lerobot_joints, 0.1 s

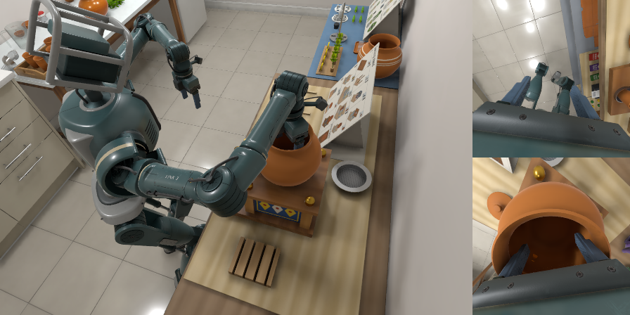R joints 123 53 -106 88 -71 102 -146, 476 -318 301, -1 0 -100, -1 -100 0, 89. L joints 102 46 -87 131 -76 93 102, 318 140 204, 0 0 -100, 28 -96 0, 78. Torso joints 385. Base. Camera 155 -794 955, 20 60 -78, 90 -42 -9
{"right_j1.pos": 122.8, "right_j2.pos": 52.9, "right_j3.pos": -106.2, "right_j4.pos": 87.8, "right_j5.pos": -70.7, "right_j6.pos": 101.6, "right_j7.pos": -145.7, "right_grip.pos": 81, "left_j1.pos": 102.2, "left_j2.pos": 46.0, "left_j3.pos": -87.1, "left_j4.pos": 130.6, "left_j5.pos": -75.7, "left_j6.pos": 93.1, "left_j7.pos": 101.6, "left_grip.pos": 71, "t1.pos": 385.2, "forward.pos": 0.0, "left.pos": 0.0, "turn_left.pos": 0.0}

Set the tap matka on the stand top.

{"right_j1.pos": 122.0, "right_j2.pos": 53.5, "right_j3.pos": -106.2, "right_j4.pos": 88.7, "right_j5.pos": -71.2, "right_j6.pos": 100.8, "right_j7.pos": -145.3, "right_grip.pos": 100, "left_j1.pos": 102.2, "left_j2.pos": 46.2, "left_j3.pos": -87.1, "left_j4.pos": 130.9, "left_j5.pos": -75.7, "left_j6.pos": 93.0, "left_j7.pos": 101.7, "left_grip.pos": 71, "t1.pos": 385.7, "forward.pos": 0.0, "left.pos": 0.1, "turn_left.pos": 0.0}
